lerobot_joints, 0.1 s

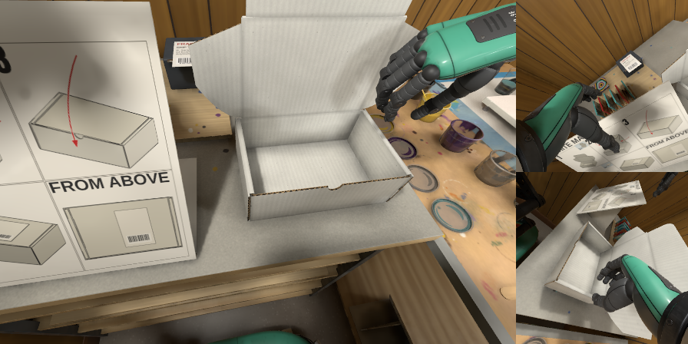R joints 5 85 36 121 121 -78 -54, 438 -283 144, 23 0 -97, 14 99 3, 28, tips 15 25 124, 21 68 126, 4 69 125, -12 69 122, -28 72 109. L joints 125 53 -56 114 87 -111 57, 462 184 309, 0 0 -100, -100 0 0, 96, tips 15 12 123, 21 -106 124, 4 -106 125, -13 -107 122, -28 -104 102. Torso joints 119. Base. Head -10 36. Camera 214 -16 339, 59 -15 -80, -17 -98 5
{"right_j1.pos": 5.0, "right_j2.pos": 85.2, "right_j3.pos": 35.8, "right_j4.pos": 120.6, "right_j5.pos": 120.7, "right_j6.pos": -78.5, "right_j7.pos": -53.8, "right_grip.pos": 30, "right_thumb_x.pos": 14.9, "right_thumb_y.pos": 25.1, "right_thumb_z.pos": 124.5, "right_index_x.pos": 21.0, "right_index_y.pos": 68.3, "right_index_z.pos": 125.7, "right_middle_x.pos": 4.1, "right_middle_y.pos": 68.8, "right_middle_z.pos": 125.4, "right_ring_x.pos": -12.4, "right_ring_y.pos": 69.3, "right_ring_z.pos": 121.7, "right_little_x.pos": -27.6, "right_little_y.pos": 71.6, "right_little_z.pos": 109.1, "left_j1.pos": 125.4, "left_j2.pos": 53.1, "left_j3.pos": -55.9, "left_j4.pos": 114.2, "left_j5.pos": 86.9, "left_j6.pos": -111.5, "left_j7.pos": 57.1, "left_grip.pos": 100, "left_thumb_x.pos": 15.1, "left_thumb_y.pos": 12.0, "left_thumb_z.pos": 123.1, "left_index_x.pos": 21.1, "left_index_y.pos": -105.7, "left_index_z.pos": 124.2, "left_middle_x.pos": 4.0, "left_middle_y.pos": -106.2, "left_middle_z.pos": 125.3, "left_ring_x.pos": -12.5, "left_ring_y.pos": -106.9, "left_ring_z.pos": 121.5, "left_little_x.pos": -28.1, "left_little_y.pos": -104.4, "left_little_z.pos": 102.2, "t1.pos": 118.7, "forward.pos": 0.0, "left.pos": 0.0, "turn_left.pos": 0.0, "pan.pos": -10.4, "tilt.pos": 35.6}

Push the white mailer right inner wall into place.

{"right_j1.pos": 3.6, "right_j2.pos": 85.1, "right_j3.pos": 33.0, "right_j4.pos": 119.7, "right_j5.pos": 121.4, "right_j6.pos": -78.5, "right_j7.pos": -62.8, "right_grip.pos": 30, "right_thumb_x.pos": 15.0, "right_thumb_y.pos": 24.8, "right_thumb_z.pos": 124.5, "right_index_x.pos": 20.9, "right_index_y.pos": 68.5, "right_index_z.pos": 125.7, "right_middle_x.pos": 4.1, "right_middle_y.pos": 68.7, "right_middle_z.pos": 125.4, "right_ring_x.pos": -12.5, "right_ring_y.pos": 69.2, "right_ring_z.pos": 121.8, "right_little_x.pos": -27.5, "right_little_y.pos": 71.4, "right_little_z.pos": 109.1, "left_j1.pos": 125.5, "left_j2.pos": 53.1, "left_j3.pos": -55.9, "left_j4.pos": 114.2, "left_j5.pos": 86.9, "left_j6.pos": -111.5, "left_j7.pos": 57.1, "left_grip.pos": 100, "left_thumb_x.pos": 15.1, "left_thumb_y.pos": 12.0, "left_thumb_z.pos": 123.1, "left_index_x.pos": 21.1, "left_index_y.pos": -105.7, "left_index_z.pos": 124.2, "left_middle_x.pos": 4.0, "left_middle_y.pos": -106.2, "left_middle_z.pos": 125.3, "left_ring_x.pos": -12.5, "left_ring_y.pos": -106.9, "left_ring_z.pos": 121.5, "left_little_x.pos": -28.1, "left_little_y.pos": -104.4, "left_little_z.pos": 102.2, "t1.pos": 118.7, "forward.pos": 0.0, "left.pos": 0.0, "turn_left.pos": 0.0, "pan.pos": -10.4, "tilt.pos": 35.6}
